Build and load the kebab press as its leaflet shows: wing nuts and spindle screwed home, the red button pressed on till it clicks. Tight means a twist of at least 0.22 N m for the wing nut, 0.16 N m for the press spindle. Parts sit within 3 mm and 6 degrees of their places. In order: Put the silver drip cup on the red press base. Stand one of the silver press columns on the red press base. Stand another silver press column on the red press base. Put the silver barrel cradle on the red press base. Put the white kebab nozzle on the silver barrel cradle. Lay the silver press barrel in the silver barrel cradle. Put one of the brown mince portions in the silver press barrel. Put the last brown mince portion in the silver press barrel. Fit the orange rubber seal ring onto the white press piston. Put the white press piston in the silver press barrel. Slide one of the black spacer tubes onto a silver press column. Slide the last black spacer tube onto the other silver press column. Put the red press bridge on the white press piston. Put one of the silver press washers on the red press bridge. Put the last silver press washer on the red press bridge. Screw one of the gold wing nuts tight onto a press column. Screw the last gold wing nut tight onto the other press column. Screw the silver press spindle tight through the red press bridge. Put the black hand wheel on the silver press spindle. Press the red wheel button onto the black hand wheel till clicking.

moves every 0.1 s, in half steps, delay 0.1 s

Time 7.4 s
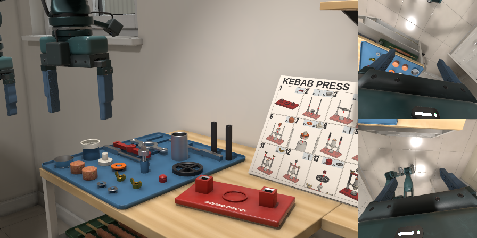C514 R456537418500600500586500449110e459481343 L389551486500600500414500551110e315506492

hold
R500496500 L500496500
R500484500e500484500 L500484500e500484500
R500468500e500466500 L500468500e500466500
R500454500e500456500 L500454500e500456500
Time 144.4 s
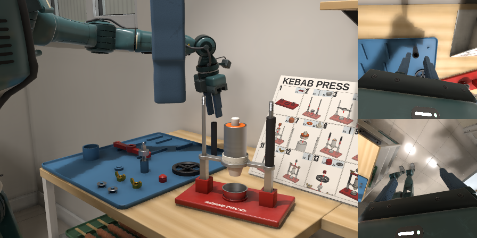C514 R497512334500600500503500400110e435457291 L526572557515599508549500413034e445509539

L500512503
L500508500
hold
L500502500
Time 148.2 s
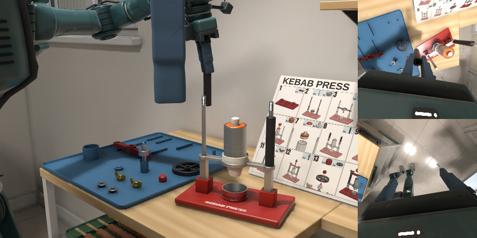C514 R497512334500600500503500400110e435457292 L516527498516599505525501403019e451497536

L488438420500510500500e537458475
L490450435500510500500e530456476
L492472454e517466485
L495488468499504501500e508476491
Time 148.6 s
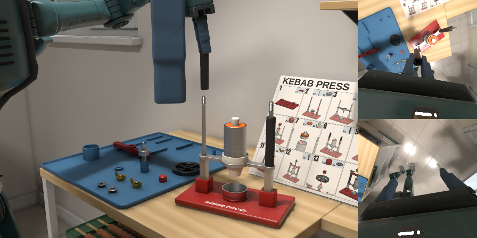C514 R497512333500600500503500400110e435457292 L514517484516599504519501402019e456491532

L498502484e503492497
L501506493e504506498
L500508497e501508501
L500506500e499502501
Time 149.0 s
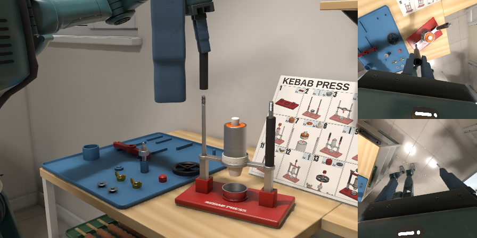C514 R497512334500600500503500400110e435456291 L514517481515599503518500402019e458488531

L500504500
L500502500
hold
hold
L500502500
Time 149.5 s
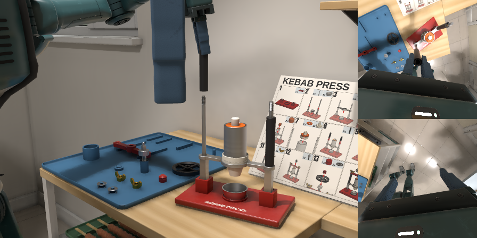C514 R497512334500600500503500400110e435457291 L514518481515599503518500402019e458488531

L500508500
L499512499500500497500
L499512499
L500510500
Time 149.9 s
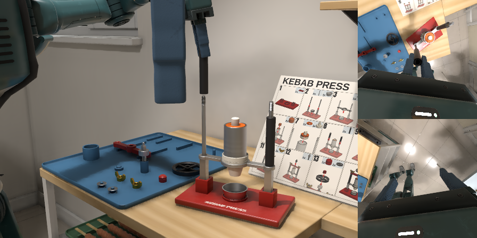C514 R497512334500600500503500400110e435457291 L513520480516599503518500402019e457489531

L500510500
L500512500
L500512500
L500510500
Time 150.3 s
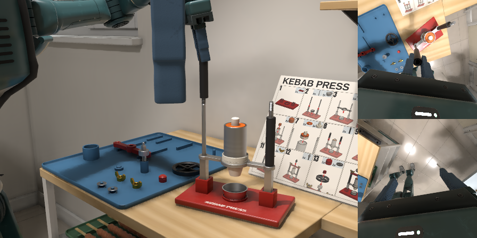C514 R497512334500600500503500400110e435457291 L513523480517599503518500402019e457490532

hold
hold
L500502500
L500516500
L500532500
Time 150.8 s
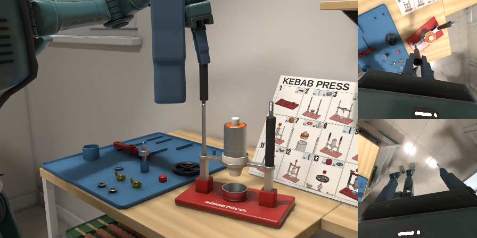C514 R497512334500600500503500400110e435457291 L513523480517599503518500402019e457491532

L500548500
L500560500
L500566500
L500568500
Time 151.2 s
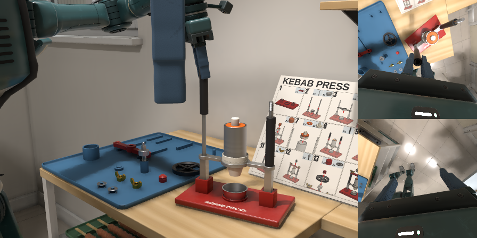C514 R497512334500600500503500400110e435457291 L513533480516599503518500402019e456495533

L500566500
L500566500
L500562500
L500554500
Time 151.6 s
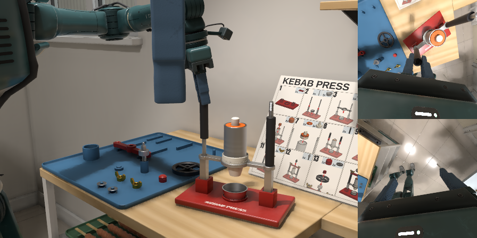C514 R497512334500600500503500400110e435457291 L513550480516599503518500402019e454501534

L500538500
L500522500
L500508500
L500504500
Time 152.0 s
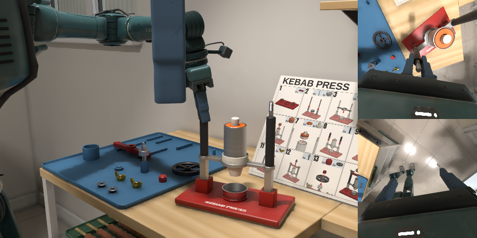C514 R497512333500600500503500400110e435457291 L513557481517599503518500402019e454503534

hold
hold
L500500500
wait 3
L500500500500500500514
L500500500500500500511
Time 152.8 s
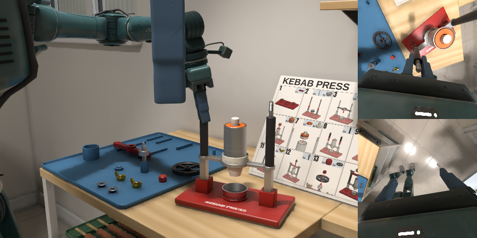C514 R497512333500600500503500400110e435457291 L513557481517599503518500402019e454503534

hold
hold
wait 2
L500488500
L500472500
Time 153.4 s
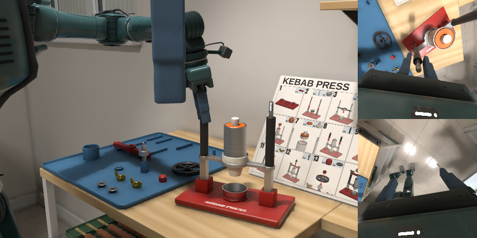C514 R497512334500600500503500400110e435457291 L513557481516599503518500402030e454503534

L500444500
L499422501
L497418503500502500500
L493428507
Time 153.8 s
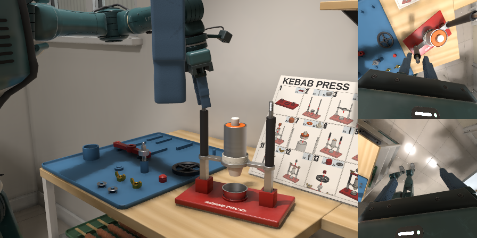C514 R497512334500600500503500400110e435457291 L513543481517599503518500402030e454498534

L485454522500504503500
L477484536502508504516
L466516553502512504500
L457540569502514504500
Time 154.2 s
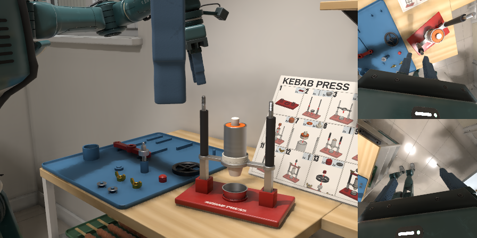C514 R497512333500600500503500400110e435457291 L510535485516599503514500401030e451496536

L450554579503516506500
L444562585503518506500
L443564587502518507500
L443562587500518506500
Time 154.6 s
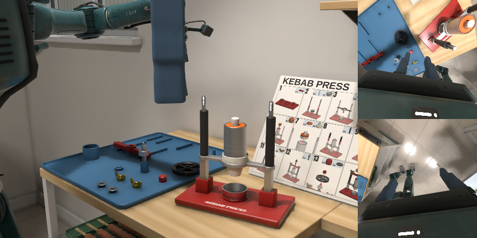C514 R497512334500600500503500400110e435457291 L499546502512599502502502400043e433499544

L443562587502518504500
L444562585503518506500
L444562585502520507500
L443562587500520506500
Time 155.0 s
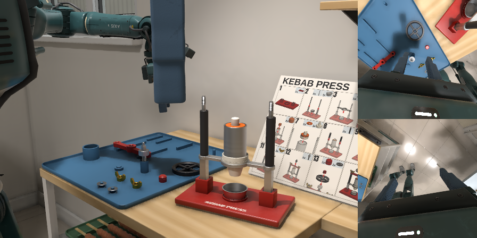C514 R497512334500600500503500400110e435457291 L487560520508600502488503401046e413497547

L443562587500518506500
L443562587500518506500e459490497
L443562587500520506500e467496497
L444562585502520504500
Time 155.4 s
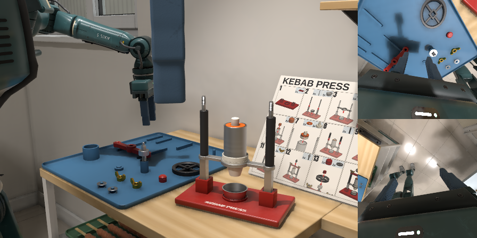C514 R497512333500600500503500400110e435457291 L472575542504600500472501404046e400494546

L447560582500518506500
L451556575499516504500
L461544559500514503500
L467536546500510503500
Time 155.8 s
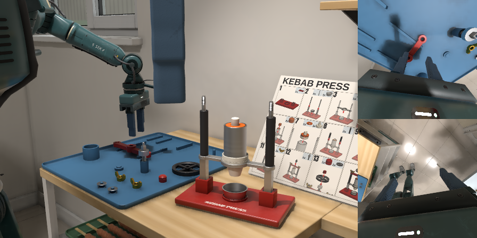C514 R497512334500600500503500400110e435457291 L462587557501600500461500408046e399493546

L481530529500506503500
L492524514
L497518506500502500500
L497512503
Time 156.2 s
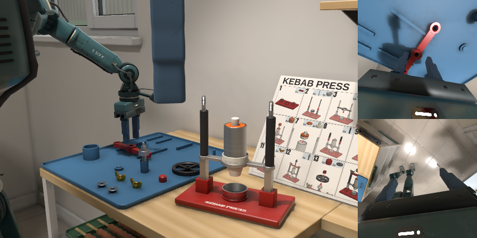C514 R497512334500600500503500400110e435457291 L458593564499600500456499410046e401494546

L500508500
hold
L500502500
L500502500
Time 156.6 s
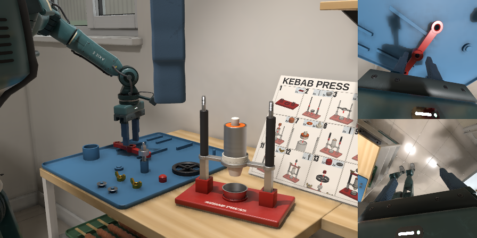C514 R497512334500600500503500400110e435456291 L457595565499600500456499410046e402494546

hold
hold
hold
L500506500
L500514500
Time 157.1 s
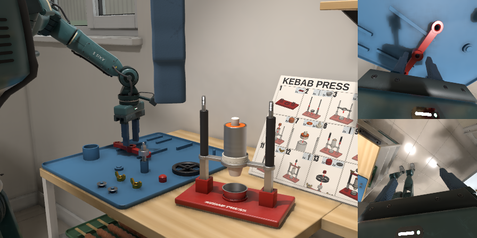C514 R497512334500600500503500400110e435456291 L457596565499600500456499410046e403494546

L499522499500498500500
L499524499
L500520500
L501514501
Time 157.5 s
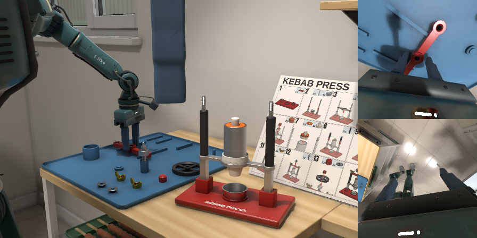C514 R497512334500600500503500400110e435456291 L457600565499600500457499410046e405495547

hold
hold
L500500500501500499475
hold
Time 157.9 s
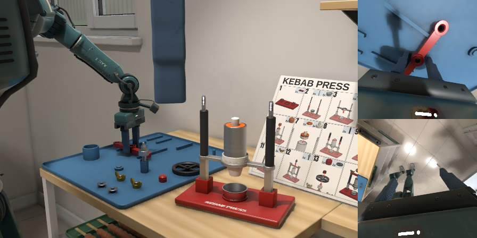C514 R497512334500600500503500400110e435456291 L457601565499600500457499410046e406496547

hold
hold
hold
hold
L500484500
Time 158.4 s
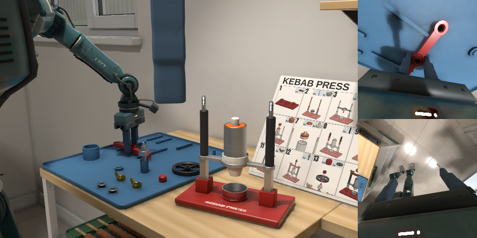C514 R497512334500600500503500400110e435456291 L457601565500600500457500410031e405496547

L503468497
L511454486
L525442468500498500500
L541438448501496501500
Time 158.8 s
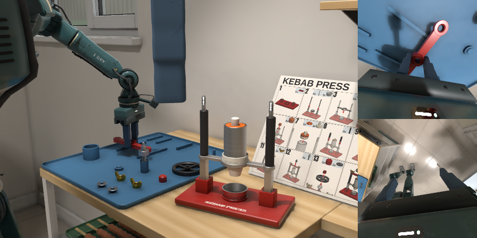C514 R497512334500600500503500400110e435456291 L458596563500600500457500410031e403494546

L555438430500494500500
L563438419500492500500
L565436416500492500500
L565436416500494500500
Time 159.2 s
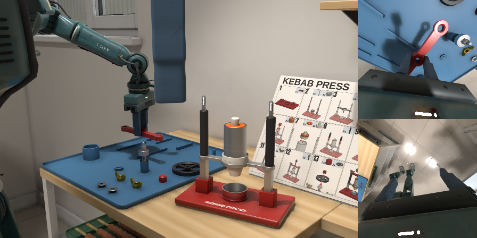C514 R497512334500600500503500400110e435456291 L469583549499600501461500408031e403494547

L564436415499494499500
L564436415499492499500
L565434416500492500500
L565434416500494500500
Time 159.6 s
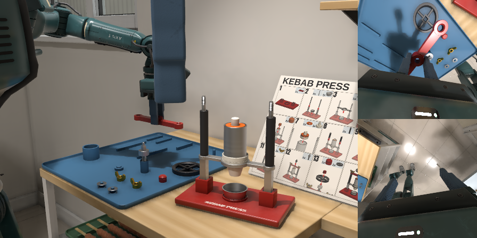C514 R497512334500600500503500400110e435456291 L485567528499600500467500406031e417498547

L564436415500494500500e583508491
L564436415500492500500e591500482
L565434416500492500500e591498476
L564434415499494499500e594494468
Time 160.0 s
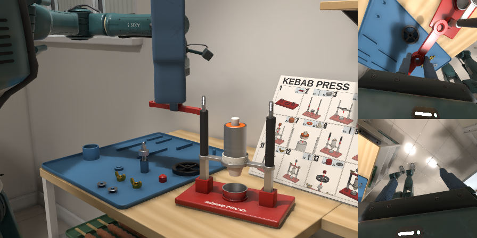C514 R497512334500600500503500400110e435457291 L498555512499600501471501404031e431499544

L564436415499494499500e592490461
L564436415500492500500e595484452
L564436415500492500500e589478444
L561438418500494500500
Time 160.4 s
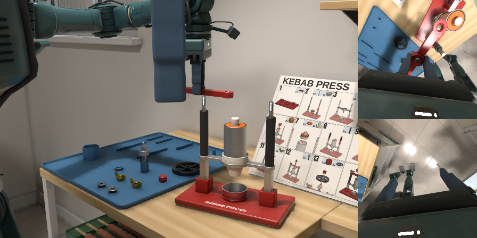C514 R497512334500600500503500400110e435456291 L512541494499600501476500403031e452497535

L557442422500494500500
L550460432499494499500
L542482444499496499500
L531510461
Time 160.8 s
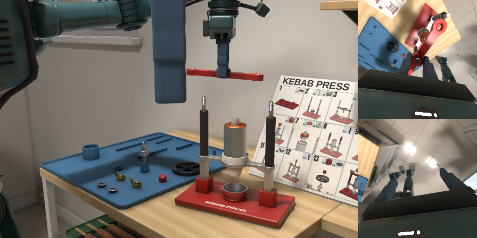C514 R497512333500600500503500400110e435457292 L525530477499600500481500402031e469492522

L521532475500498500500
L510538487
L503528494
L499518499
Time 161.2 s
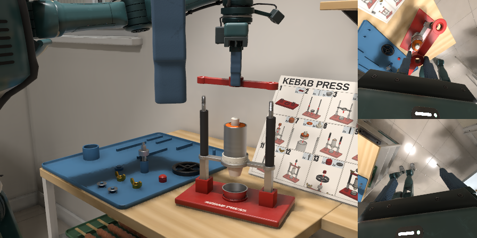C514 R497512334500600500503500400110e435457291 L530535471498600500483500402031e473494516

L500510500
L500506500
L500502500
hold
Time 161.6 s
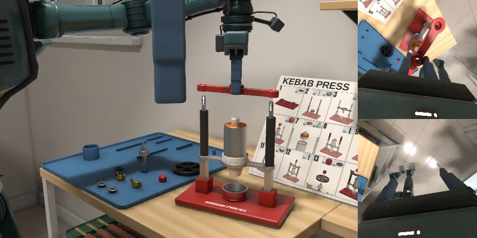C514 R497512334500600500503500400110e435457291 L530539470499600500483500402031e473495516

L499498501
hold
L500498500
hold
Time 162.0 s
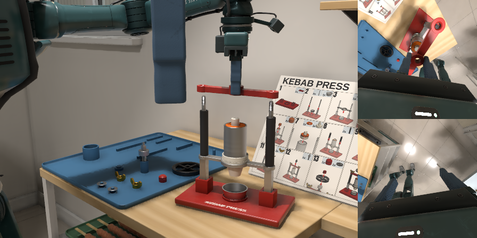C514 R497512334500600500503500400110e435457291 L530539471499600500483500402031e473496516

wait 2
L500498500500502497500
L500500500500504497500
L500502500500506497500
L500502500501508496500
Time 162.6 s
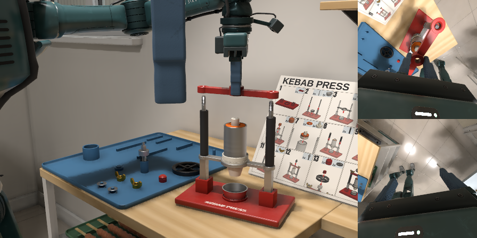C514 R497512334500600500503500400110e435457291 L530540471500600500480500402031e473496517

L500504500501508496500
L499506499500506497500
L500508500
L500508500
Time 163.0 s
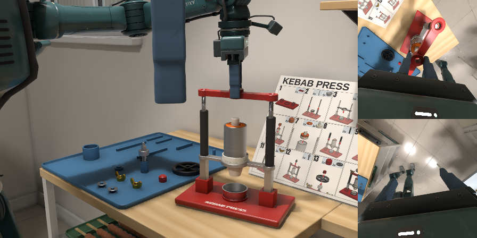C514 R497512334500600500503500400110e435457291 L530541470503600501476501403031e472497518

L499508501
L499506501
L500502500
hold
